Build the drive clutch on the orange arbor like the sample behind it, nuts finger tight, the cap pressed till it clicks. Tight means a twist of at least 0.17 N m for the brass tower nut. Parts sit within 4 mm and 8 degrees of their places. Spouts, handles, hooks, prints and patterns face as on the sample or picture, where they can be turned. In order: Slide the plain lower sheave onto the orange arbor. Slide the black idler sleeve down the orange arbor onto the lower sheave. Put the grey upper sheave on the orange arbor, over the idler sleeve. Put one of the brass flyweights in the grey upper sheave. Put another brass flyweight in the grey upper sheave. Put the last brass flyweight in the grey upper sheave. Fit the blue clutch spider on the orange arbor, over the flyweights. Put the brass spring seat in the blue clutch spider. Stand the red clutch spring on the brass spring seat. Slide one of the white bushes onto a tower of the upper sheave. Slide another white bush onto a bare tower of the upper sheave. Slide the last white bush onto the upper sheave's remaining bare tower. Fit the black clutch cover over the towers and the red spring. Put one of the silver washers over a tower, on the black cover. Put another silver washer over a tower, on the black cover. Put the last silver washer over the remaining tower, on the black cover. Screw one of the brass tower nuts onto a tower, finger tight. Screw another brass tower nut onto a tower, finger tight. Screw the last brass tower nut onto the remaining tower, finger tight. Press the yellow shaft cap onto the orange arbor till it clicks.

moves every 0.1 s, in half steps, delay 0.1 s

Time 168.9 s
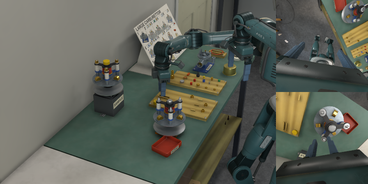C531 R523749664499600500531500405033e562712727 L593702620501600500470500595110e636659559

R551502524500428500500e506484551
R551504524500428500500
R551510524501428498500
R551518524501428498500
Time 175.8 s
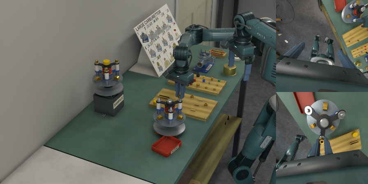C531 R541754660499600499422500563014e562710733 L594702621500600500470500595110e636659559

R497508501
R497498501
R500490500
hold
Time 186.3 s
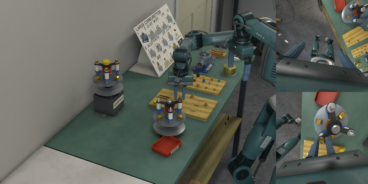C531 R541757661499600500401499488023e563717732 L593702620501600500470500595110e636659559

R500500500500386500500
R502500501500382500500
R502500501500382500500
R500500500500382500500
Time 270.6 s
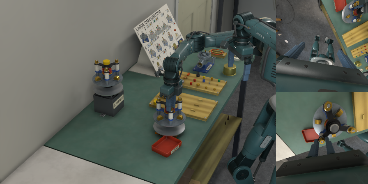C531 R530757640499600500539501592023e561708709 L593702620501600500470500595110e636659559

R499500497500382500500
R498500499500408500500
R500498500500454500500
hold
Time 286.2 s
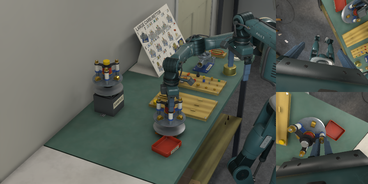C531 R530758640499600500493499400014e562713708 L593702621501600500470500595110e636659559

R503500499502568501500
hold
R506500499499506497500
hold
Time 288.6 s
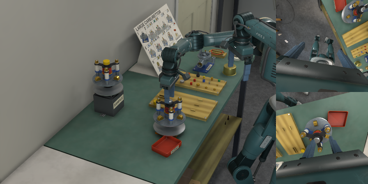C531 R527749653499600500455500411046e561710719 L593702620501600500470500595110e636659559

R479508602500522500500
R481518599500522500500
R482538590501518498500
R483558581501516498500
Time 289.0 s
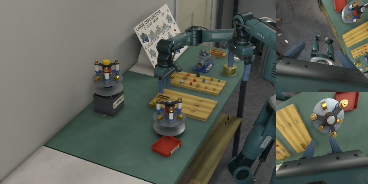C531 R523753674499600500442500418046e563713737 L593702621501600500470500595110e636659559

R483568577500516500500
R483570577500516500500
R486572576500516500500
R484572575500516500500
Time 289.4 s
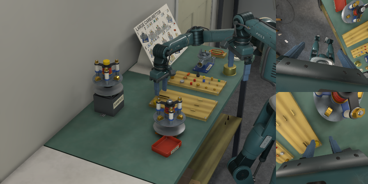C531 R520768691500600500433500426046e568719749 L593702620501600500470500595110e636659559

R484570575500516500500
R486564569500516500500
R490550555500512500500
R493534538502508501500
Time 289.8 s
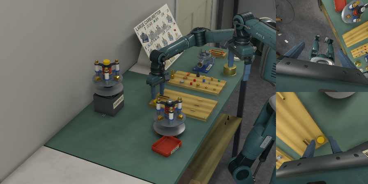C531 R517782705500600500425500434046e573723756 L593702621501600500470500595110e636659559

R496518518
R499506506
R500498500500500500500
R500498500
R498502499
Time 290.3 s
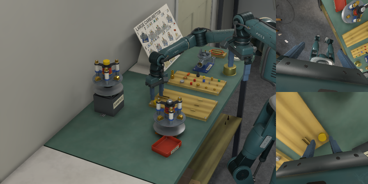C531 R516784708500600500424500435046e574724757 L593702620501600500470500595110e636659559

R498518499
R500534500
R502538501
R500530500
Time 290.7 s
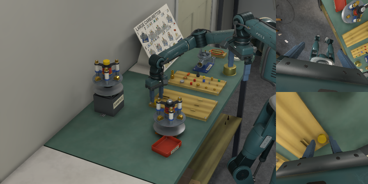C531 R516790708500600500424500435046e574726756 L593702620501600500470500595110e636659559

R501516498
R501506498
hold
hold
R500500500500500500460
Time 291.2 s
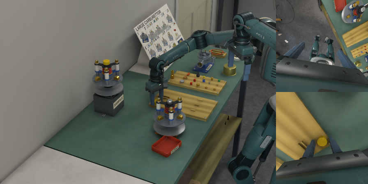C531 R516792708500600500424500435046e574727756 L593702620501600500470500595110e636659559

R500500500500500500460
R500500500500500500460
R500500500500500500463
hold
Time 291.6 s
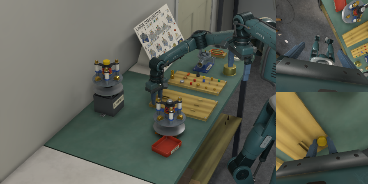C531 R516792708500600500424500435030e574727756 L593702620501600500470500595110e636659559

hold
R500496500
R500482496
R503464488500498500500
R507446469500492500500
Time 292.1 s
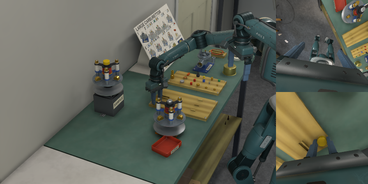C531 R516790707499600500424500435030e574725756 L593702621501600500470500595110e636659559

R511434448500488500500
R516430432500484500500
R517430426500482500500
R518430424500482500500
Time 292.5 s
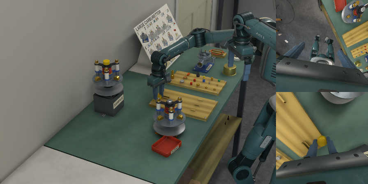C531 R519775695499600500431499428030e570721750 L593702620501600500470500595110e636659559

R517432426501482498500
R517432426499482497500
R517432426498482499500
R518432424500482500500
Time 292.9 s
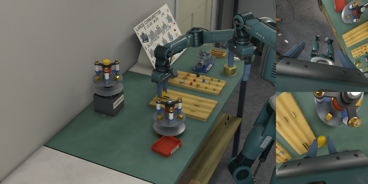C531 R523761679500600500441500419030e565716740 L593702620501600500470500595110e636659559

R518436422500482500500
R518450417500482500500e484468431
R520468418500480500500e488458436
R516482432500484500500e494466449
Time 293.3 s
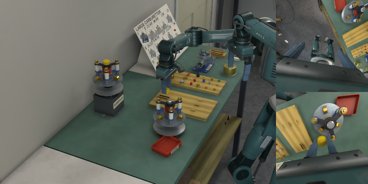C531 R527748662500600501453500412030e561708726 L593702620501600500470500595110e636659559

R511490452497490501500
R507498476498494499500
hold
hold
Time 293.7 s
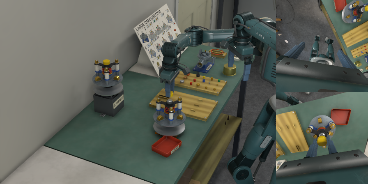C531 R529747653500600500459500409030e561706721 L593702620501600500470500595110e636659559

hold
hold
R499518502
R499534502
R500534500
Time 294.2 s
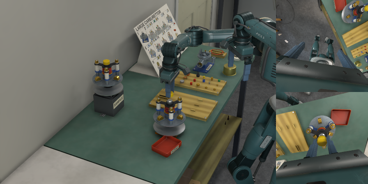C531 R529749654500600500459500409030e561708721 L593702620501600500470500595110e636659559

R500526500
R500522500
R498518499
R500512500
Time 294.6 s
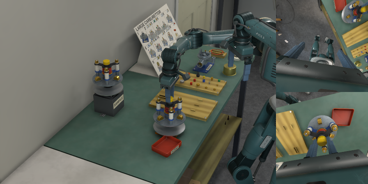C531 R529754654500600500459500409030e561710721 L593702620500600500470500595110e636659559

hold
hold
hold
R498508499
R498514499
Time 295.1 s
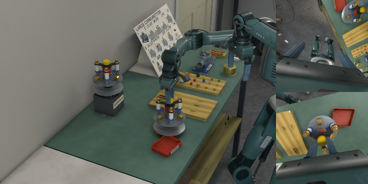C531 R529755653500600500459500409030e561711721 L593702620500600500470500595110e636659559

R499520502
R499526502500500500500
R499532502
R499538502
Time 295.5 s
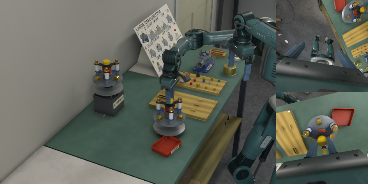C531 R529755653499600499459499409030e561711722 L594702621500600500470500595110e636659559

R499540502
hold
hold
R497530501
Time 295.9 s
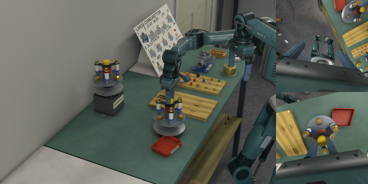C531 R529756653499600499459499409030e561711722 L594702621500600500470500595110e636659559

R497524501
R497518501
R497510501
R497502501
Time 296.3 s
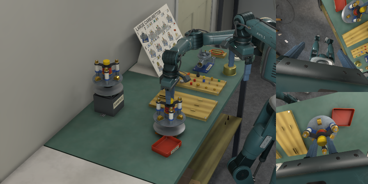C531 R529756653499600500459499409030e561711722 L594702620500600500470500595110e636659559

R497498501
R497496501
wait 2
R497496501503500499524
hold
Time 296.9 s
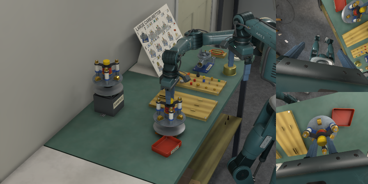C531 R529756653499600499459499409030e561711722 L593702620500600500470500595110e636659559

hold
hold
hold
hold
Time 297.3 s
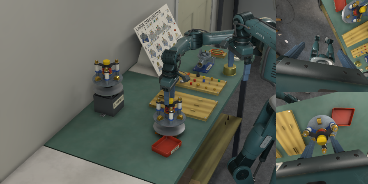C531 R529755654499600500459500409054e561711721 L593702620501600500470500595110e636659559

R500490500
R500474500
R493452503
R483432508
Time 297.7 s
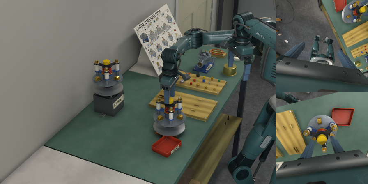C531 R529751654500600501459500409054e561708721 L593702620501600500470500595110e636659559

R464424516
R448432524
R445448525
R455464519
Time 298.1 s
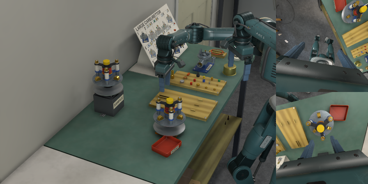C531 R520736658500600501459501409054e561699718 L593702620501600500470500595110e636659559

R474480512
R490492505
hold
hold
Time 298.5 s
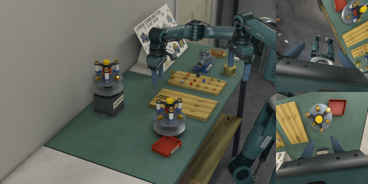C531 R516733660500600501459501409054e561697717 L593702620501600500470500595110e636659559

hold
hold
hold
hold
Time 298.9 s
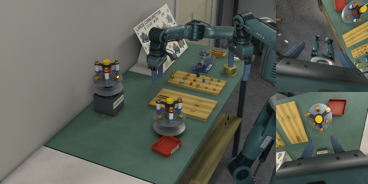C531 R516733660499600501459501409054e561697717 L593702620501600500470500595110e636659559

hold
hold
hold
hold
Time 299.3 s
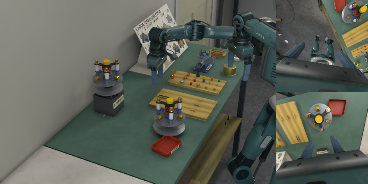C531 R516733660499600501459501409054e561697717 L593702620501600500470500595110e636659559

done
